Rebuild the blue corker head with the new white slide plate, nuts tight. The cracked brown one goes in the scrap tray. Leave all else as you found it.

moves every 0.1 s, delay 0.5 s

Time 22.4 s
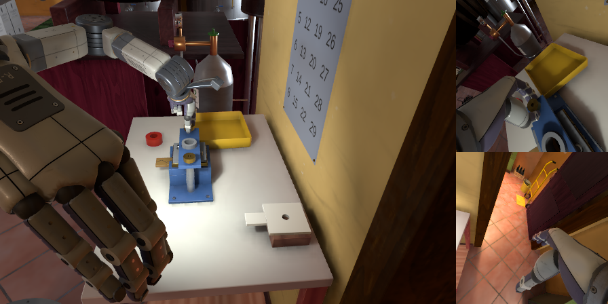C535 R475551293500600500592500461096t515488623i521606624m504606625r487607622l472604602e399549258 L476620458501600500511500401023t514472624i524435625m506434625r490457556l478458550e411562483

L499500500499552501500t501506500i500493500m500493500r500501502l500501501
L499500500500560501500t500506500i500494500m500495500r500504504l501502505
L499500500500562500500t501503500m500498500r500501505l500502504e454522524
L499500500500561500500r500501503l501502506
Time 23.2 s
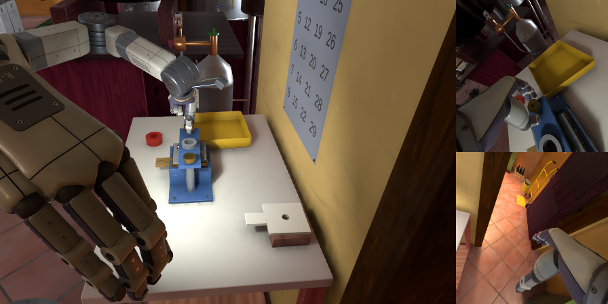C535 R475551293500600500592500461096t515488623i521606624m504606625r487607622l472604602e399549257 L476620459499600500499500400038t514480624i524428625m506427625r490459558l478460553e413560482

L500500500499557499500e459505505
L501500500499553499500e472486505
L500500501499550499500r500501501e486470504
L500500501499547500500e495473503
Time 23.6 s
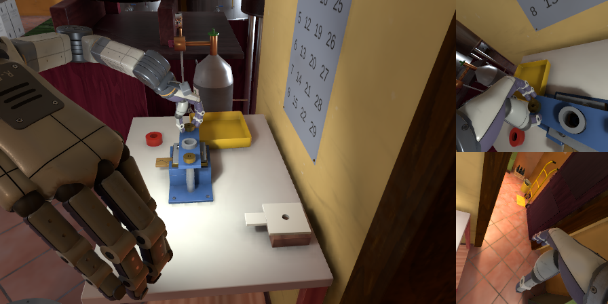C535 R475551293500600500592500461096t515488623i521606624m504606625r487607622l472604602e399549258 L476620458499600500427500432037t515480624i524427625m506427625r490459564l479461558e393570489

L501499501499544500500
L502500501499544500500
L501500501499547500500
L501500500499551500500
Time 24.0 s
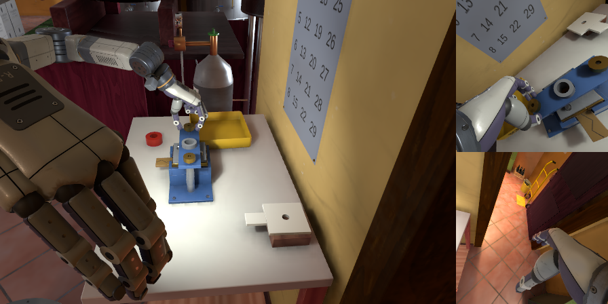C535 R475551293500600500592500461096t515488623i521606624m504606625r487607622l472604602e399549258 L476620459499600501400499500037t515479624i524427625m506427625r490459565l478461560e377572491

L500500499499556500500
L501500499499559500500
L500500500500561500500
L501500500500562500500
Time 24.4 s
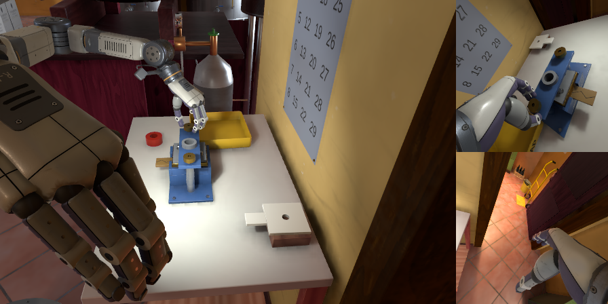C535 R475551293500600500592500461096t515488623i521606624m504606625r487607622l472604602e399549257 L476620459499600501417499556037t515479624i524427625m506427625r490460566l478461560e377566492

L500500500500562500500
L500500499500562500500
L500500499501562500500
Re500499500 L500501500501561500500e539490475
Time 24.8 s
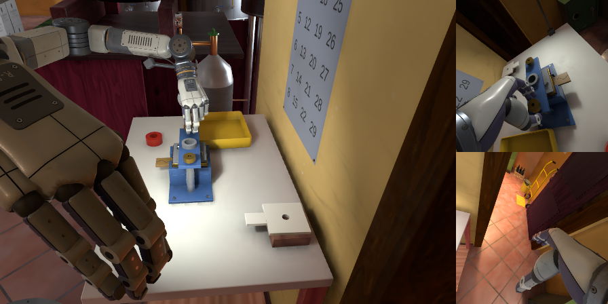C535 R475551293500600500592500461096t515488623i521606624m504606625r487607622l472604602e399549258 L476620459500600500476500597037t515479624i524427625m506427625r490460566l478461560e391565490

L500501501502562501500
L500500501501561500500t500498500i500501500m500502500
L499501500501546501500t500495500i500510500m500504500
L499501500501525501500m500504500
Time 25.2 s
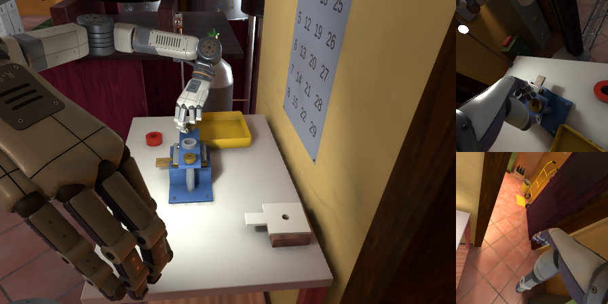C535 R475551293500600500592500461096t515488623i521606624m504606625r487607622l472604602e399549258 L476620459501600499554500584037t515479624i524427625m506427625r490460566l478461560e412562483

L500500501t500496500i500504500m500504500
Lt500496500i500499500m500504500
Lt500501500m500504500
Lt500498500i499502500m500501500
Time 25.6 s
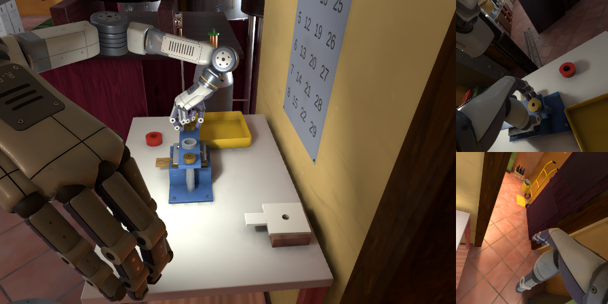C535 R475551293500600500592500461096t515488623i521606624m504606625r487607622l472604602e399549257 L476620459500600499598500520036t515479624i524428625m506428625r490460566l478461560e424559475

Lt502483495i498510497m500508497r500500498l501500498
L500501500500493499500t503469489i498517495m499514494r500500497l501500497
L500501500500473499500t503469488i498517495m499515494
L500500500500452500500t503474491i498514496m499513495r500500497l501500497
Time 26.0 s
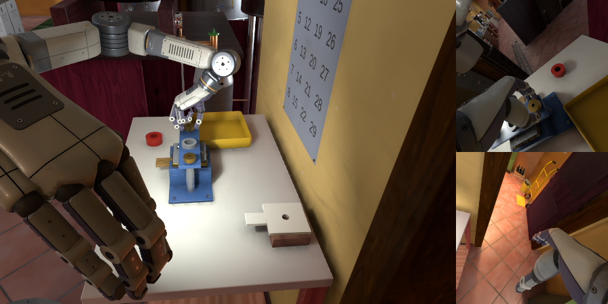C535 R475551293500600500592500461096t515488623i521606624m504606625r487607622l472604602e399549257 L476620459499600500600501507027t515475624i524432625m506433625r490460566l478461560e425559474

L500500500500441500500r500500497
L500500500500438500500l501500498
L500500500500439499500t502475491r500500497l500500498
L500500500500438500500t502477492i498513496m500511496l500500498e455509525
Re500501500 L501500500500439500500t502476492r500499497l500500498e450514524
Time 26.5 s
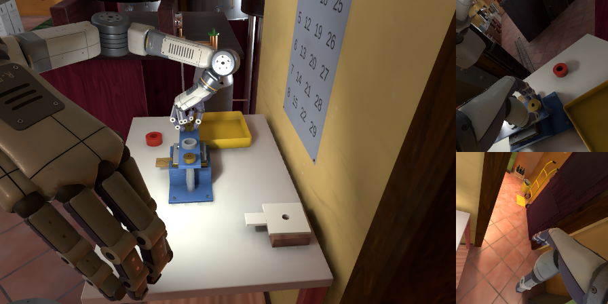C535 R475551293500600500592500461096t515488623i521606624m504606625r487607622l472604602e399549257 L476620459500600500598500520023t515472624i524435625m506434625r490460563l479461557e424559475

L501500500500438500500t502477492l500499498
L501500500500439499500t502475491i498514496m500513495
L500500500500439499500t502474491r499499498
L501500500500442499500t502476492i498513496m500512496l500499499e451506510
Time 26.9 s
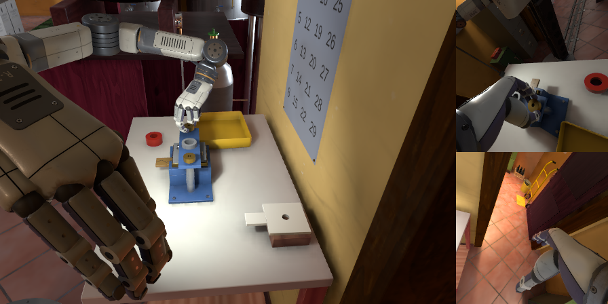C535 R475551293500600500592500461096t515488623i521606624m504606625r487607622l472604602e399549257 L476620459500600501554500584023t515472624i524435625m505434625r490460560l479461555e414561482

L501500500500445499500t502474490i497514495m500513495r499499499
L501500500500449499500t502477492i498512496m500511496r500498499l500499499e470496504
L501500501500452499500t501483495i498509497m500508497l500499499
L501500501500454500500t502482495e489495501
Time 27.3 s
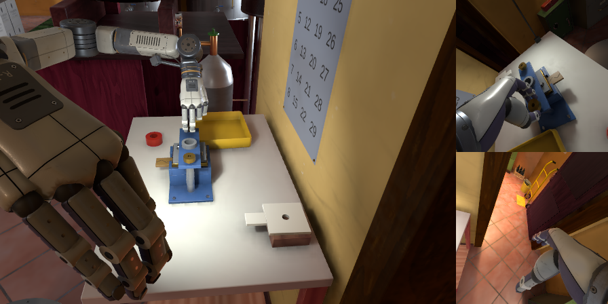C535 R474551293500600500592500461096t515488623i521606624m504606625r487607622l472604602e399549258 L476620459499600501476499597023t515472624i524435625m506434625r490459557l479460552e394566489

L500501500500455500500e496502500
L500501501500455500500
L500500501500452500500t503476492i498512496m499511495
L501500501500448500500t503477492e527499497
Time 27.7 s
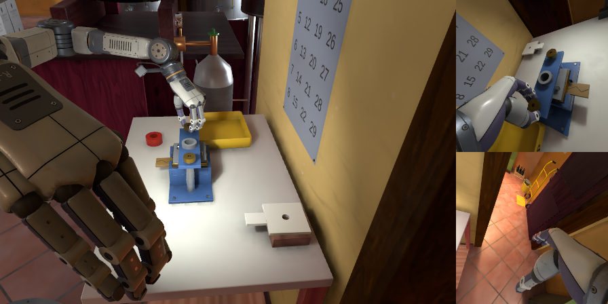C535 R474551293500600500592500461096t515488623i521606624m504606625r487607622l472604602e399549257 L476620459500600501418499557023t515472624i524435625m506434625r490458556l478459551e378567492

L501500501500444500500t502478493m499511496
L501500501500441500500t503474490i498514495m500513495
L500500501500439500500t503469488i498516495m500515494
L500500500501438500500t503472490i498515496m500513495
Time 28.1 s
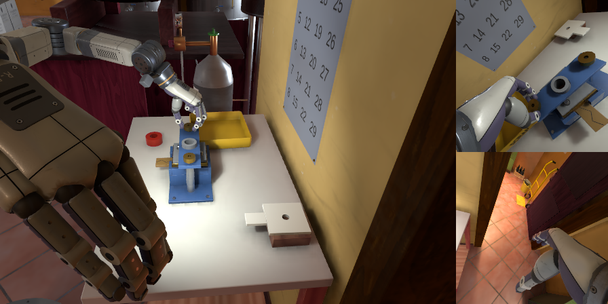C535 R475551293500600500592500461096t515488623i521606624m504606625r487607622l472604602e399549258 L476620458500600500400500501023t514473624i524435625m507434625r490457556l478458551e376566492

L500500500501437500500t503469488i497515495m499514494
L500500500500437501500t503471489m499514495
L500500501500441501500t504474490i497513495m499512495
Re499500500 L500500500500451501500t504476492i498512496m500511496e532493481
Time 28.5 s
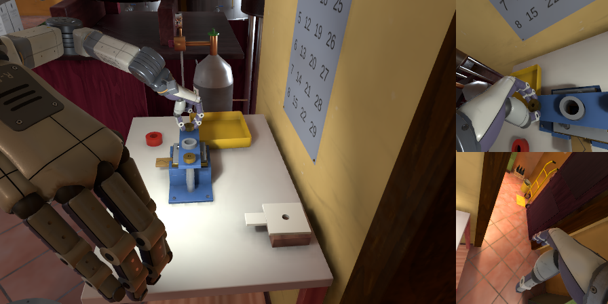C535 R475551293500600500592500461096t515488623i521606624m504606625r487607622l472604602e399549257 L476620459500600500424499435023t515472624i524435625m506434625r490457556l478458551e388565491

L500500500500460500500t503484496i499508498m500507498e523490484
Re500499500 L500500500500465500500e518486487
L500500500500474500500t501492498i499504499m500504499
L500500500500486500500t500499500i499500500m500500499
